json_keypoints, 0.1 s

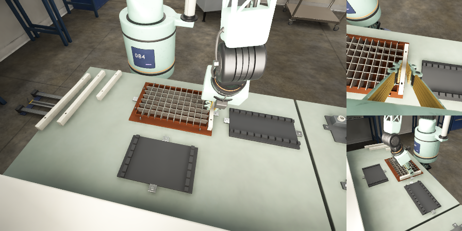R 424 389 52, -42 0 -91, 0 100 0, 15. Camera 909 310 581, -60 -10 -79, -20 98 3
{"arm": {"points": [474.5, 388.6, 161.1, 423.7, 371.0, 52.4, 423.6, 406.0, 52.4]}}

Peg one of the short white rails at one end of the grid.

{"arm": {"points": [473.5, 388.9, 159.0, 422.8, 378.9, 50.2, 422.8, 398.9, 50.3]}}
